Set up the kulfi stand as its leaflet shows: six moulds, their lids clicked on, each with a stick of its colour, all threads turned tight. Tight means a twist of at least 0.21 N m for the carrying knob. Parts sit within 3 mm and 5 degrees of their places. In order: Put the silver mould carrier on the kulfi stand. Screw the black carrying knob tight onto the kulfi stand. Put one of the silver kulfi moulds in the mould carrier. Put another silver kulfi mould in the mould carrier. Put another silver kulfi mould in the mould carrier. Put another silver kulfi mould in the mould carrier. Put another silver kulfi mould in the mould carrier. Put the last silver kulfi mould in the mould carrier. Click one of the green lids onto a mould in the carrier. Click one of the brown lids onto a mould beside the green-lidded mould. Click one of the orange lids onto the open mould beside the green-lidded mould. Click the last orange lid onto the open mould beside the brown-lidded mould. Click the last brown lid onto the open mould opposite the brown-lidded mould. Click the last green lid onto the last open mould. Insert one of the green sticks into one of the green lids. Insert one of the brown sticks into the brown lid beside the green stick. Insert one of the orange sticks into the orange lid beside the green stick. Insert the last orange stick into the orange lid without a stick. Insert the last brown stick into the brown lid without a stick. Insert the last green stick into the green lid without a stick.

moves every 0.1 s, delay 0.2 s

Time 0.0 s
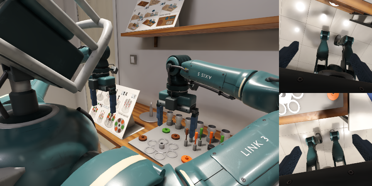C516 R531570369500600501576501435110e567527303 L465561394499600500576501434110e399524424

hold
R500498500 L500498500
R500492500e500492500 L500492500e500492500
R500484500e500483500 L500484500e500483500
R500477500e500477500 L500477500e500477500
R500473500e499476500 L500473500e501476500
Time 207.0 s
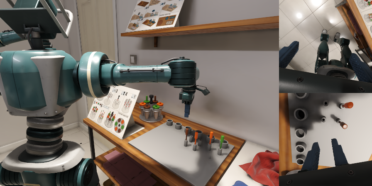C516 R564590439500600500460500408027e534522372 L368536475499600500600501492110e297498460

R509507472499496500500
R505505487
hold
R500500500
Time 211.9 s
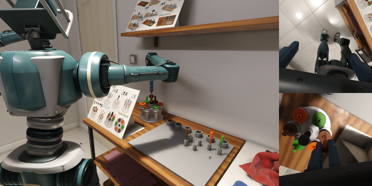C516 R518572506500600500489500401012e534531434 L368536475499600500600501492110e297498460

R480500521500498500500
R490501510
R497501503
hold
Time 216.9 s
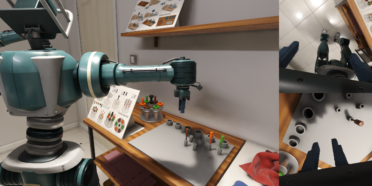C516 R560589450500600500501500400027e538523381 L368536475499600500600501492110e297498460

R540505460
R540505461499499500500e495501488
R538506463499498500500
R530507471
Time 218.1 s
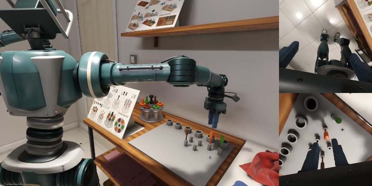C516 R588594421500600500504500400027e534521372 L368536475499600500600501492110e297498460

R501524498
R501521499501500500500
R500519500
R500516500
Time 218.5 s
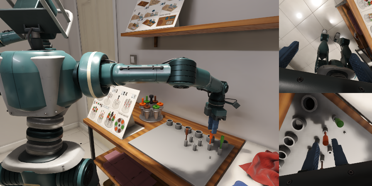C516 R588602420499600502504502400027e534522372 L368536475499600500600501492110e297498460

R500509500
R500503500
hold
hold
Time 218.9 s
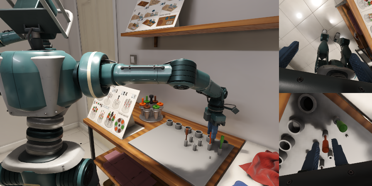C516 R588607420500600503504503400027e535524374 L368536475499600500600501492110e297498460

R500500500500500500473
hold
hold
hold
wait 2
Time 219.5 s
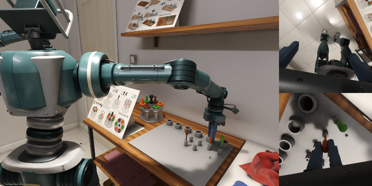C516 R588607420500600503504503400013e535524374 L368536475499600500600501492110e297498460

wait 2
R500488500e498502494
R500476500e496500490
R500472500e496496491
R498475502500501500500
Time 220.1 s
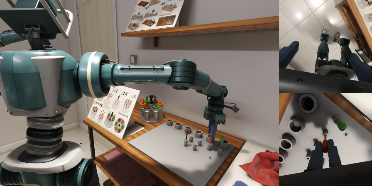C516 R588604420500600503504503400012e535524373 L368536475499600500600501492110e297498460

R495481509500505500500
R491486517500510501500
R486488525500514501500
R483488531499517500500
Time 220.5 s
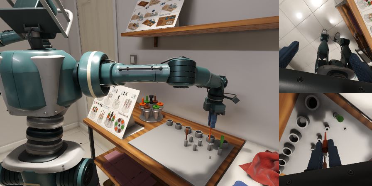C516 R587594422500600503499503400012e534522371 L368536475499600500600501492110e297498460

R481489534499518500500
R481490533500518501500
R481491533500519501500
R481491533500519500500
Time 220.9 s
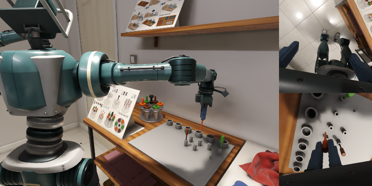C516 R580589436500600502475502403012e535521375 L368536475499600500600501492110e297498460

R481491534500519500500
R482491533500519500500
R482492533500519500500
R481492533500518500500
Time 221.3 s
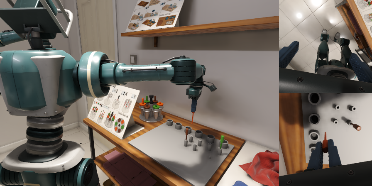C516 R573585450500600502449502414012e538522382 L368536475499600500600501492110e297498460

R481492534500518500500
R482492534500519500500
R482492533499519500500
R481492533499519500500
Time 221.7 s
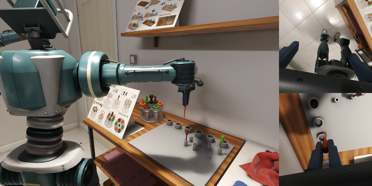C516 R565582464500600502428501431012e540525391 L368536475499600500600501492110e297498460

R481492533500519500500
R482492533500519500500
R482492533500519500500
R481492533500519500500
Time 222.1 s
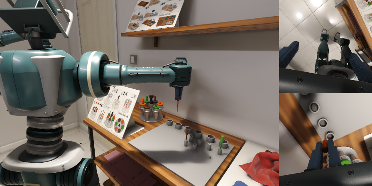C516 R558578479500600501411501454012e541529403 L368536475499600500600501492110e297498460

R481492533500518500500
R481492533500518500500e493500534
R482492533500519499500e490500534
R482492533500519499500e488501535
